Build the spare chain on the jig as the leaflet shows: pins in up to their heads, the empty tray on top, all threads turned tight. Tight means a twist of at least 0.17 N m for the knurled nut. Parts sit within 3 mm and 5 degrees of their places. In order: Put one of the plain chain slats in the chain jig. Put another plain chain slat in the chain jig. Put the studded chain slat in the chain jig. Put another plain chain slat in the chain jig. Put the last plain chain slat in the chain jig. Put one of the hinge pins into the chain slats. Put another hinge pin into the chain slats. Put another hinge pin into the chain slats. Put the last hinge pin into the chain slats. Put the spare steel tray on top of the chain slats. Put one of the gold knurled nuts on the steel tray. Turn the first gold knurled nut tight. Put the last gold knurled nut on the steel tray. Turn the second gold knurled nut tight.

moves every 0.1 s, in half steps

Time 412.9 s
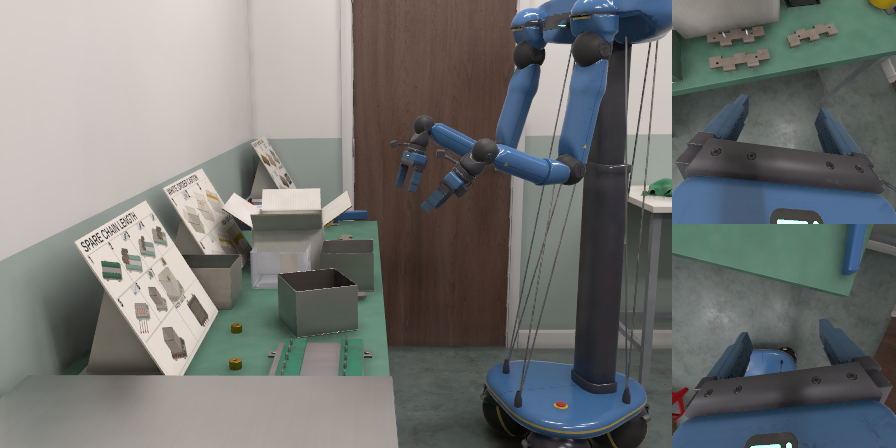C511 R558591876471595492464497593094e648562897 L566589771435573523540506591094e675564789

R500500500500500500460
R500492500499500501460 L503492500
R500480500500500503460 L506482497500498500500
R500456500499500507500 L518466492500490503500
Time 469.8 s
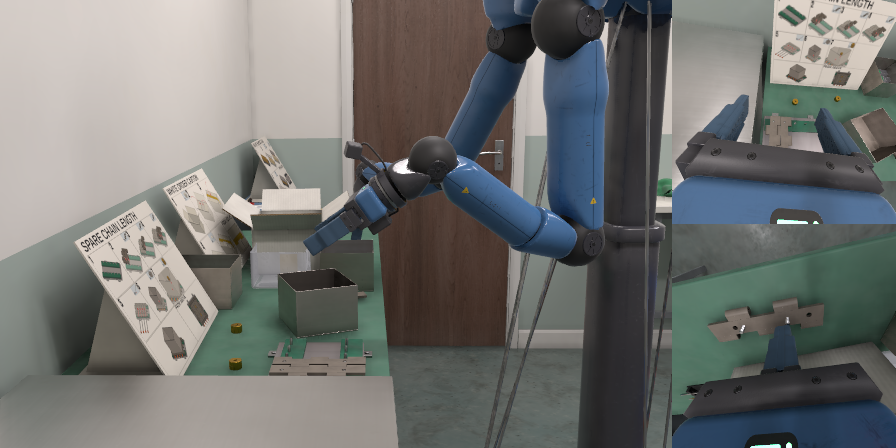C511 R509618758481598500496499400000e568553696 L489561536419557512514499599094e601565555

hold
R506544505
R506540505
R504532504
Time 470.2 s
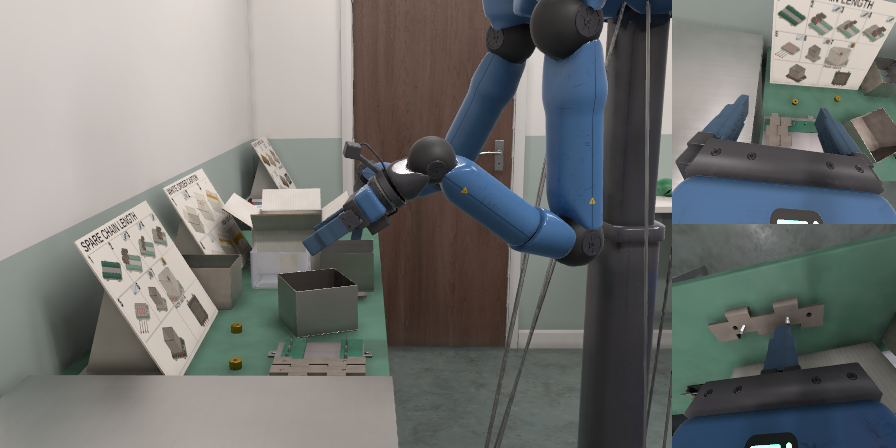C511 R509618758481598500496499400000e568553696 L488561536419557512514499599094e601565555

R503522503500500500500
R503508503502500504500
R503496503502500510540
R502482507503500517540
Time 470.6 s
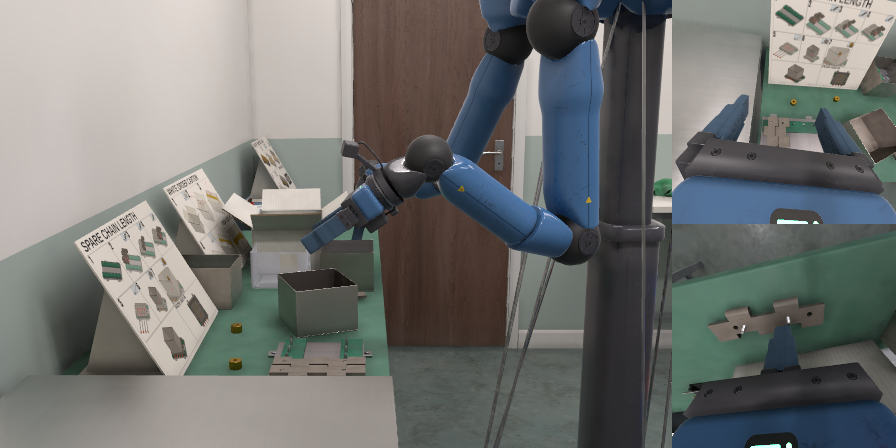C511 R510617759476597500496499400000e570555694 L488561538419558512514500599094e601565555

R500468514503500520540
R502470518503500517539
R501482523502500513500
R499494518
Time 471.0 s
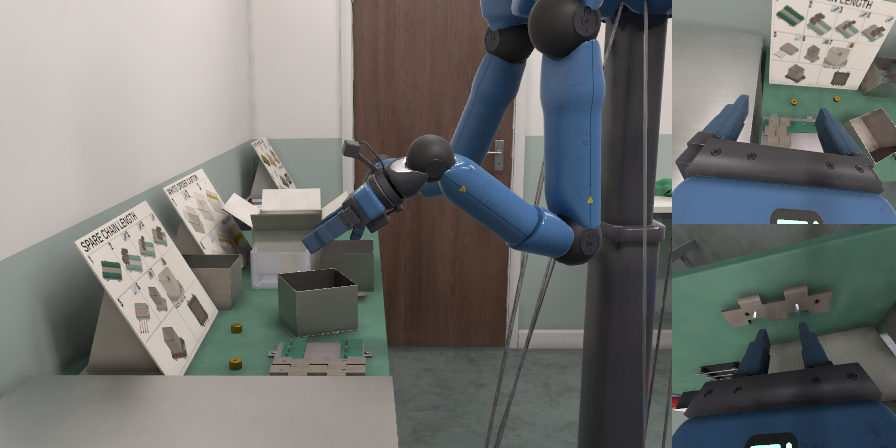C511 R510612763465594502496500400042e573555694 L488560537419557512514500599094e601565555

R499502516
hold
hold
hold
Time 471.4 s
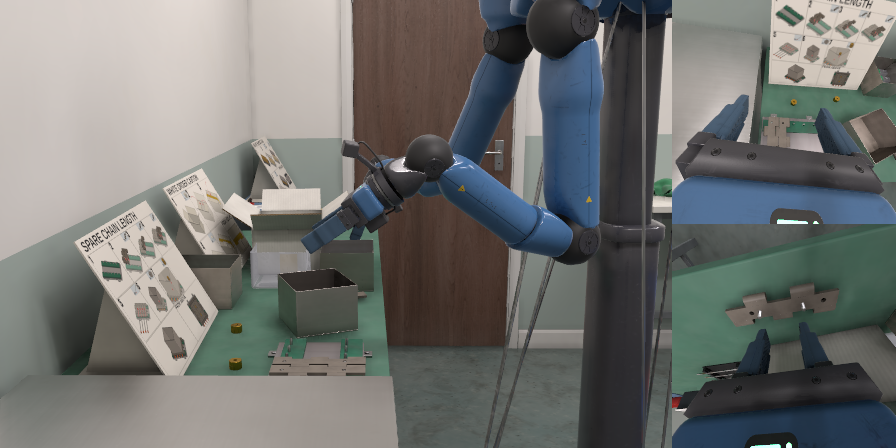C511 R510613764465594502496500400042e573555695 L488561538419557512514500599094e601565555

hold
hold
hold
hold
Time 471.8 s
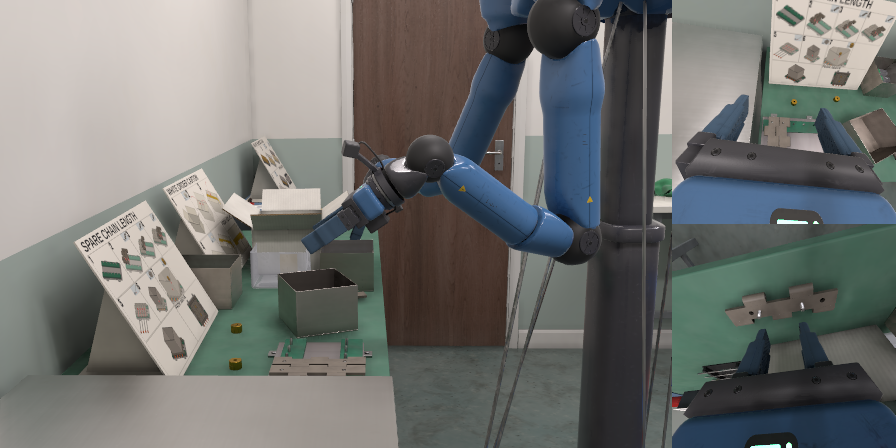C511 R510612764465594502496500400042e573555695 L488561537419557512514500599094e601565555

hold
hold
R500500500
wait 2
R499504501
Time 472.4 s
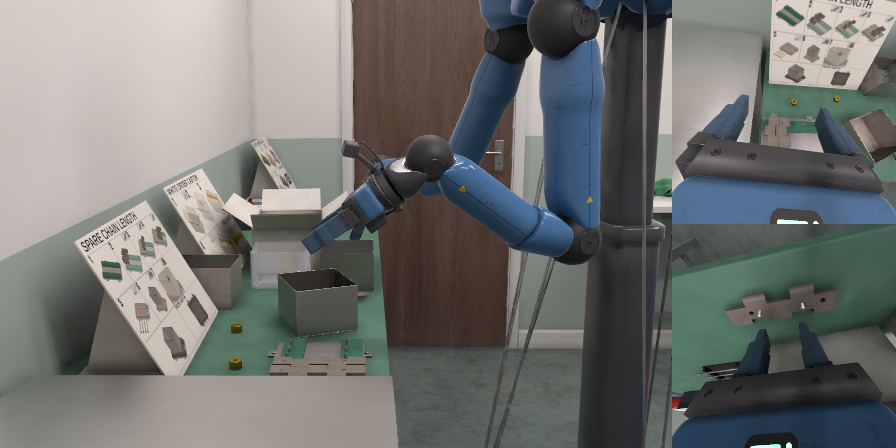C511 R510612764465594502496500400042e573555695 L488561537419557512514500599094e601565555

R496512502
R494520500
R492526500499500501500
R490530502
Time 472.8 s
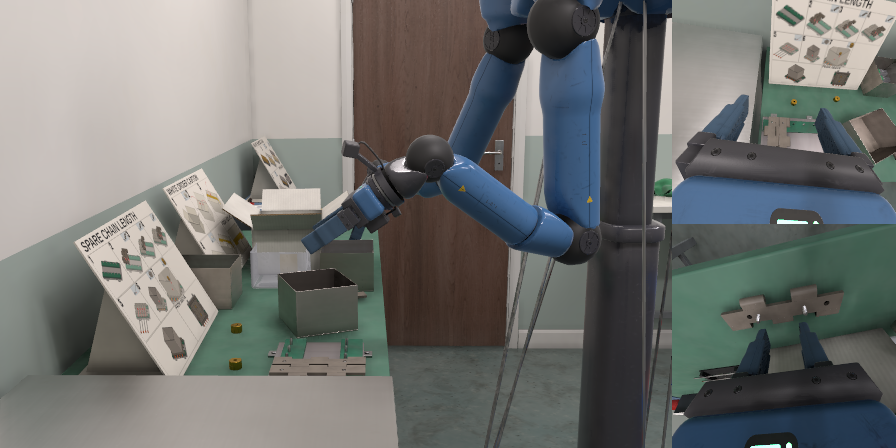C511 R508616764465594502496500400042e572554697 L488561537419557512514500599094e601565555

R490532502
R490526502
R492518500
R496512499
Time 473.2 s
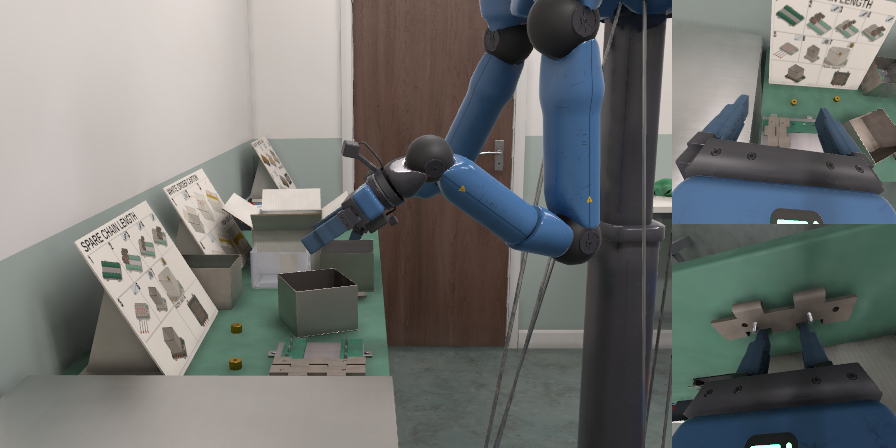C511 R506623765464593501496500400042e570552698 L488561537419557512514500599094e601565555

R499508499
hold
R500500500
R500500500500500500460
R500500500500500500460
R500500500500500500460
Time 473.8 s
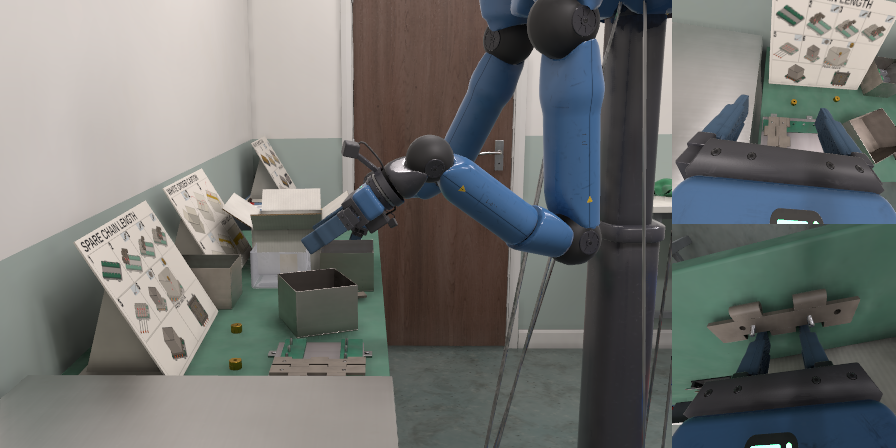C511 R506624765464593501496500400042e570552699 L488561537419557512514500599094e601565555

hold
R500500500500500500462
hold
hold
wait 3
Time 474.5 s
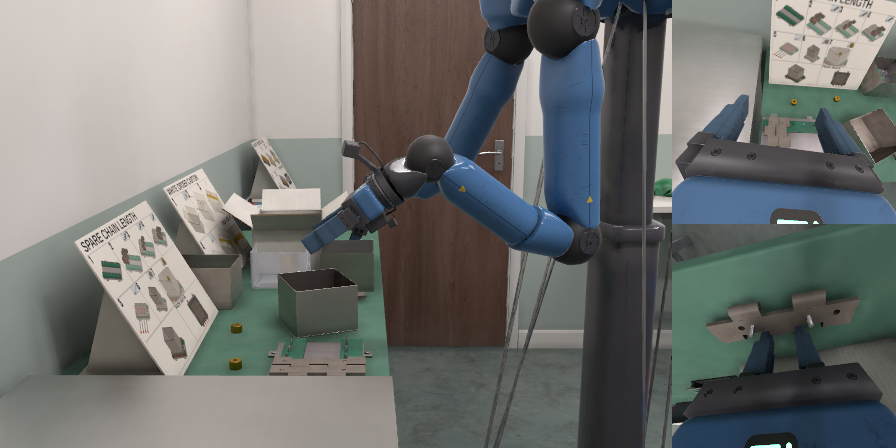C511 R506624765464593501496500400031e570552699 L488561537419557512514500599094e601565555

R503492500
R506484500
R511472500
R518460495
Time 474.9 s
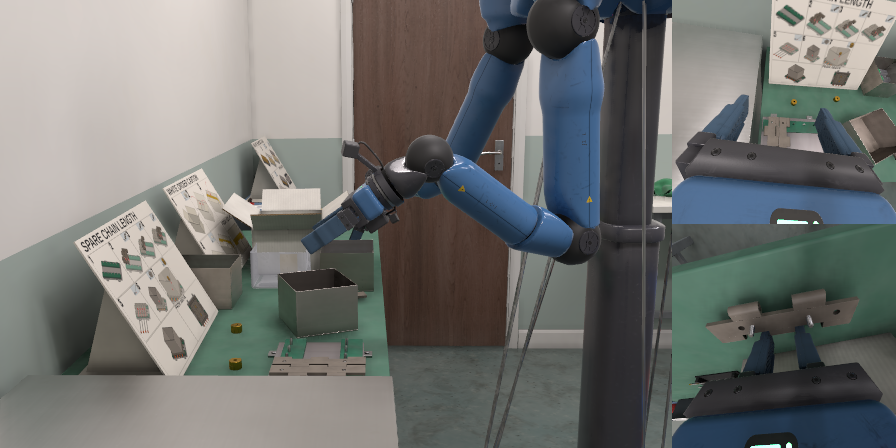C511 R507619765464593501496500400031e571553698 L488561537419558512514500599094e601565555

R526448486
R533440476
R538436462
R544434448
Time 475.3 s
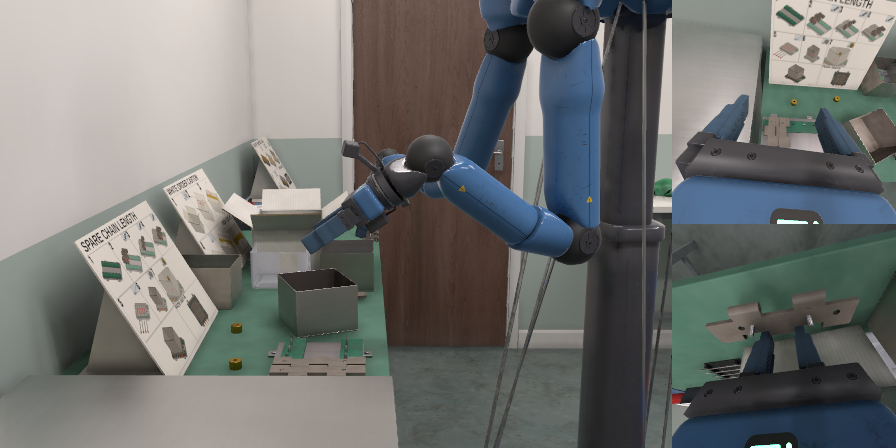C511 R515606758464593502496500400031e577558690 L488561537419557512514500599094e601565555

R548434440
R550434437
R546440442
R538450451
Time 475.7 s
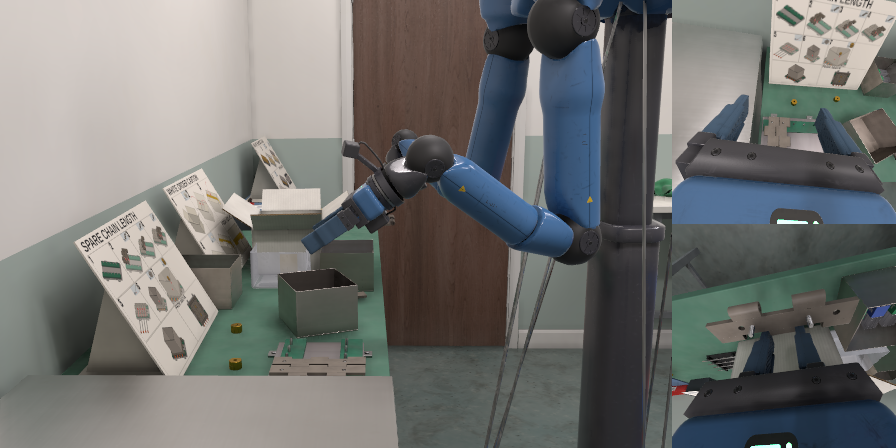C511 R526592745464593502496500400031e584562679 L488561537419557512514500599094e601565555

R526466467
R516478480
R507490490
hold
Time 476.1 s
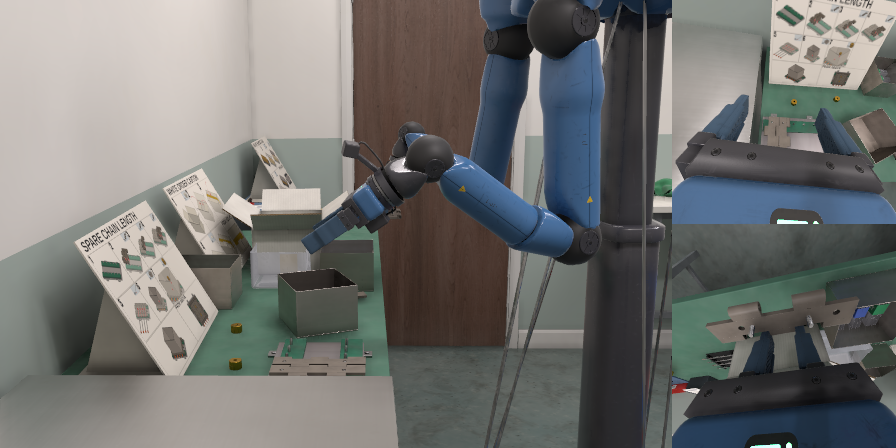C511 R529588741464593501496500400031e586563676 L488561537419557512514500599094e601565555

hold
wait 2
B500504502
B499512505
B498521509
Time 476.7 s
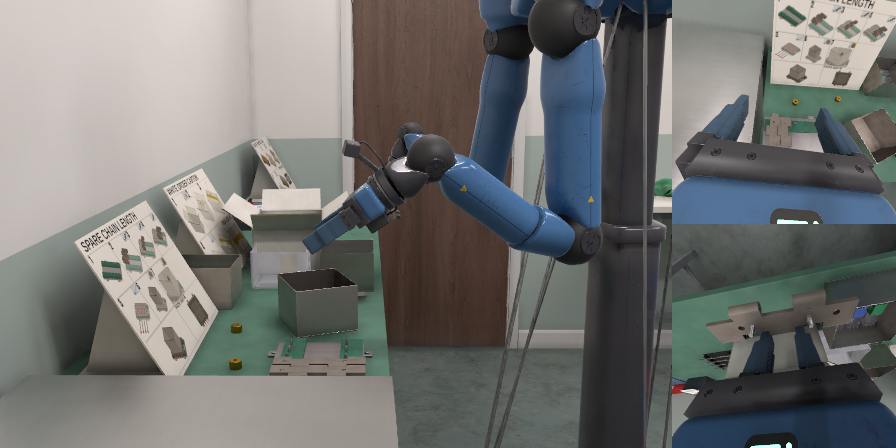C511 R528588740464593501496499400031e586563673 L488560536419557511514500599094e602565552

B498528513
B498535516
B497542519
B496547522
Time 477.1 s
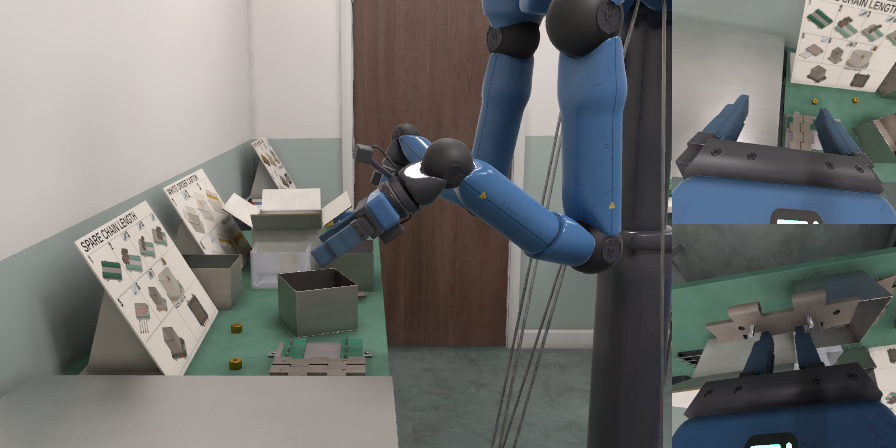C511 R522588718464593499502499400031e583563657 L493561513418558507509500600094e605565537

B496551524
B496554524
B496555525
B496556526
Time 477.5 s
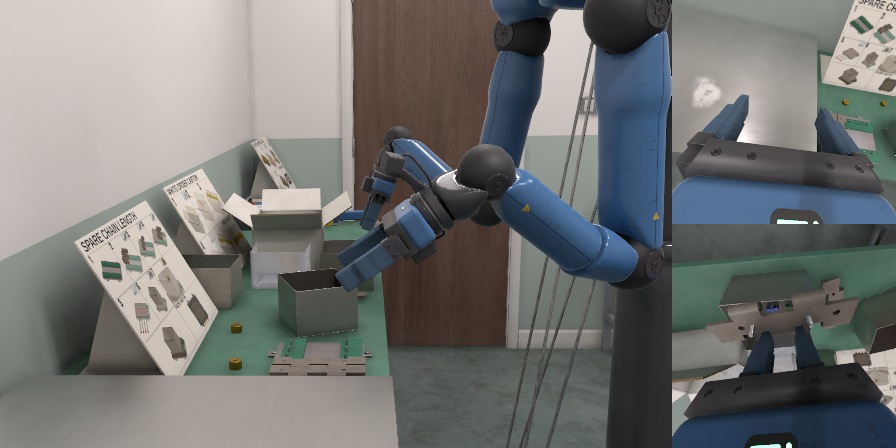C511 R515588687464593496509500400031e581563630 L501561480418558501501500600094e612565512

B496555525
B496552524
B496548523
B496544520
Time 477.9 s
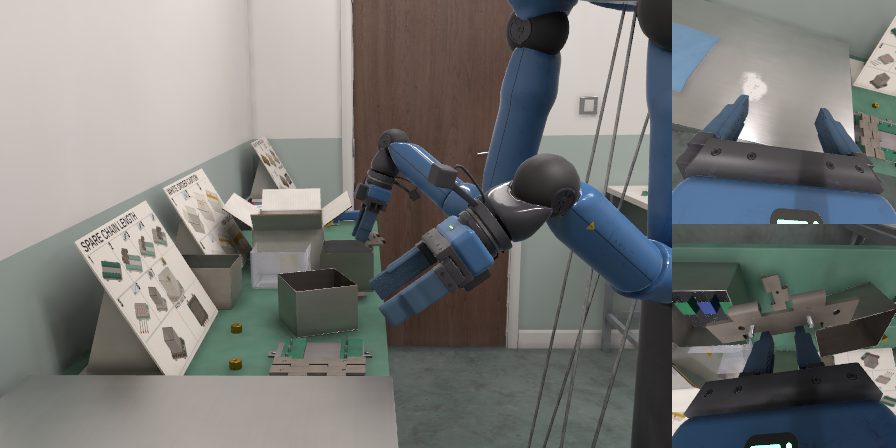C511 R510587655465593494517500401031e580563604 L513561447418557495493500600094e620565489

B497538517
B498531515
B499524511
B499516507
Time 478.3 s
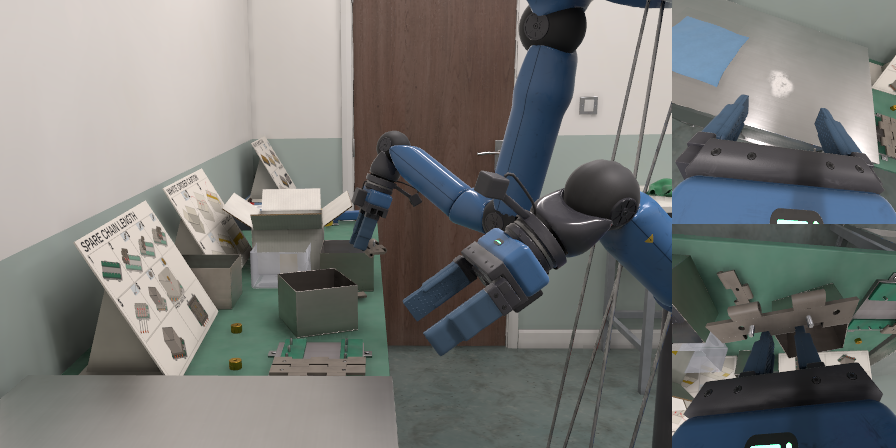C511 R509587636465593492521500402031e581563588 L521561428419557491489499599094e626565475

B499508504
hold
hold
hold
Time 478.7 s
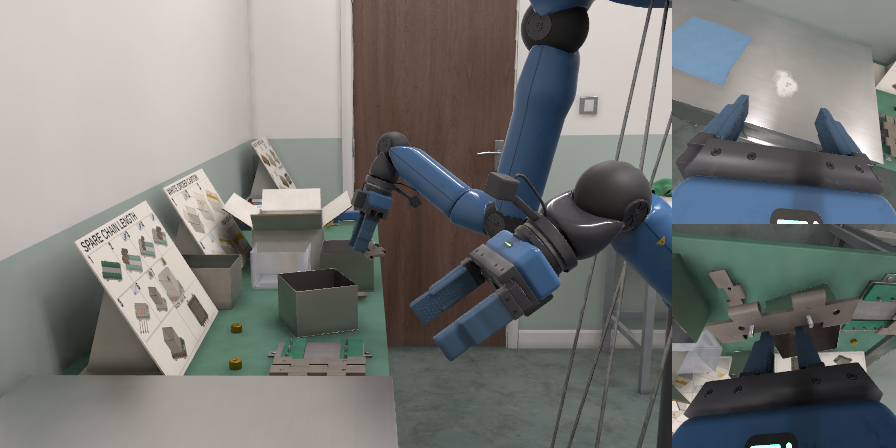C511 R509588634465593492522500402031e581563586 L522561427419557490488500599094e627565473

hold
hold
hold
hold
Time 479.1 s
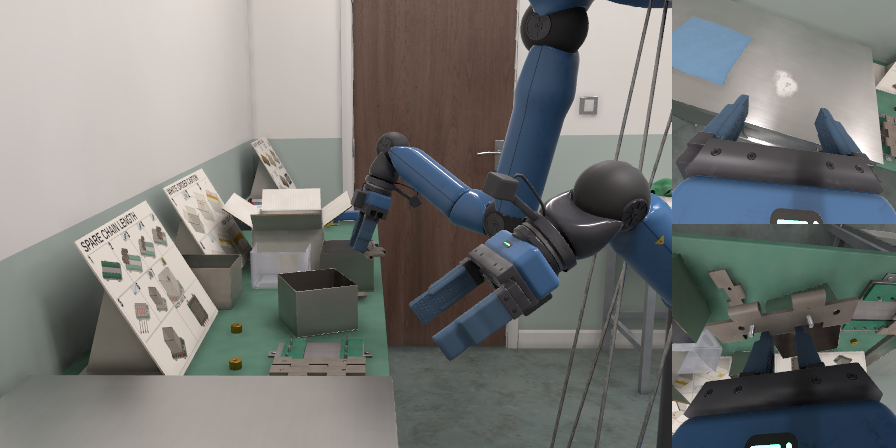C511 R509588634465593492522500402031e581563586 L522561426419557490488500599094e627565473

hold
hold
R497502489500508497500
R492502471497520494500
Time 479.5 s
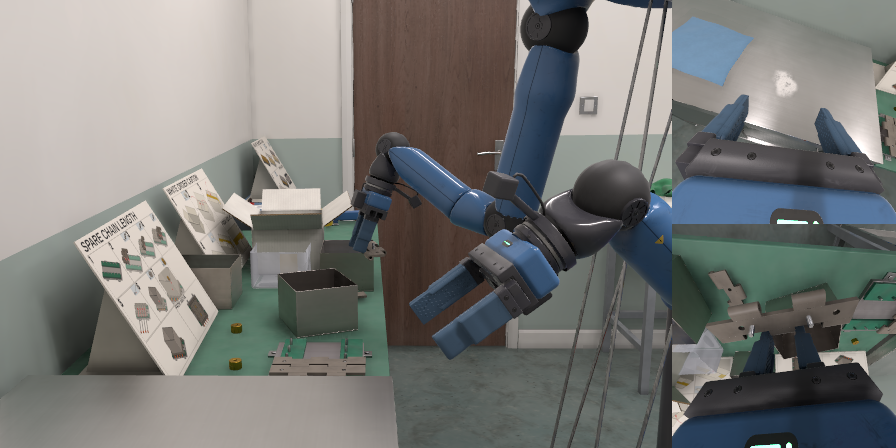C511 R508588633466594493519499402031e581563585 L522561427419557490488500599094e627565473

R485504445497538492500
R482508423497556489500
R477510405497568486500
R474512396497576486500
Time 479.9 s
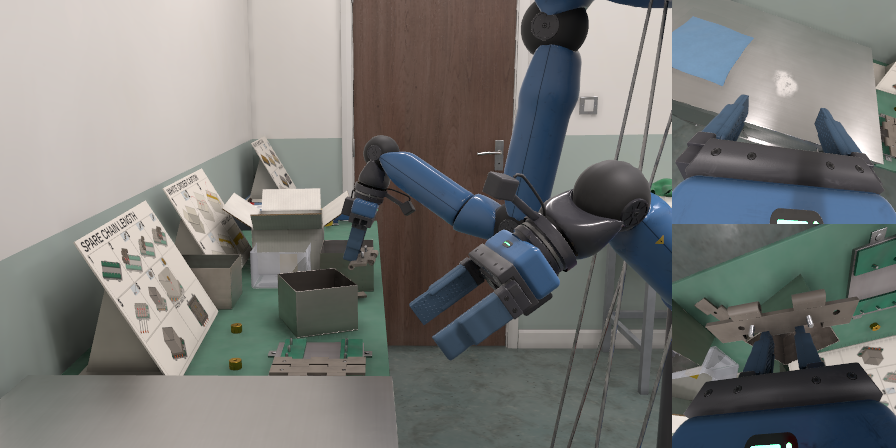C511 R504590617473596503479497402031e584564578 L522561426419557490488500599094e627565473

R472512395500578492500
R474512393500580494500
R474512393503580497500
R474512393506580500500
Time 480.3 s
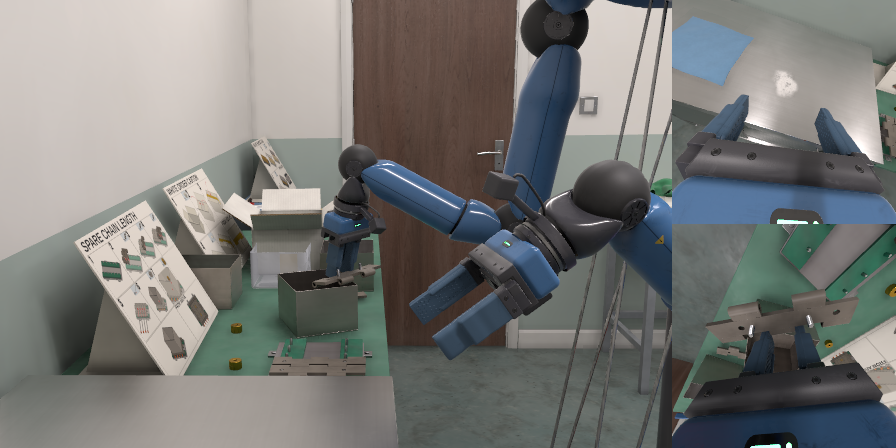C511 R498593593485597518426502432031e581564574 L522561427419557490488500599094e627565473

R472512392509580503500
R472514392510580507500
R476524406510570507500
R482540426509556505500
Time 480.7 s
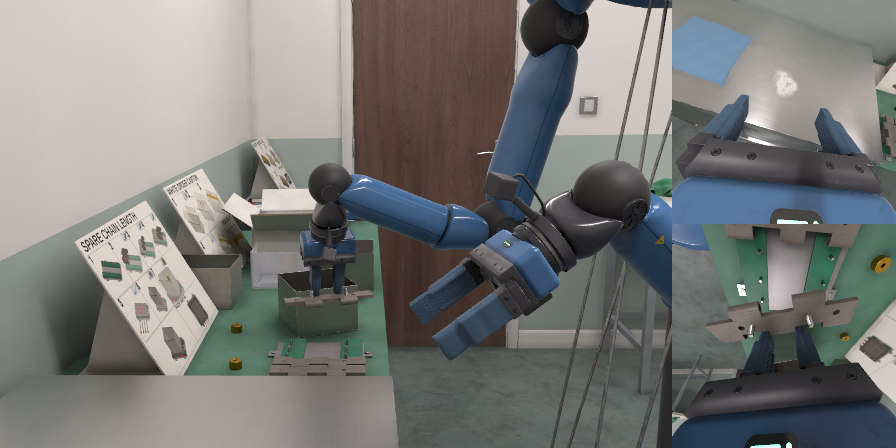C511 R492597570497594533401502485031e570562567 L522561426419558490488500599094e627565473

R487554452506536505500
R494560478502518504500
R498552493500508503500
R501534499499502501500
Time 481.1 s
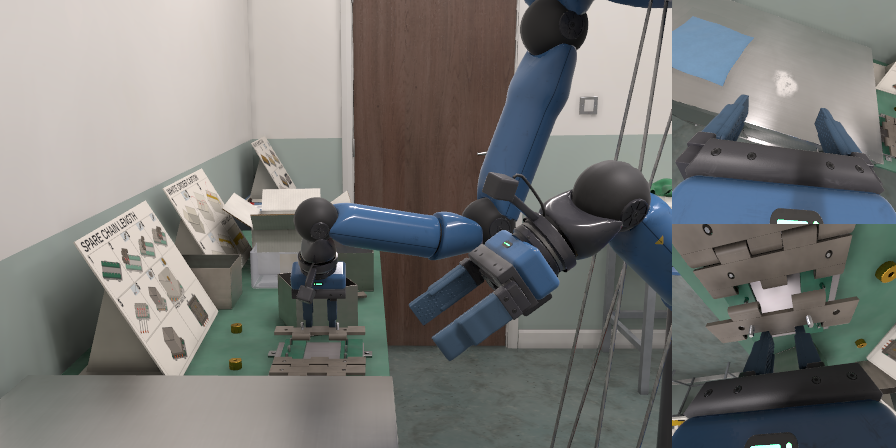C511 R490608563501593536400500503031e566560564 L522561426419558490488500599094e627565473

R503516500
R501506501
hold
hold
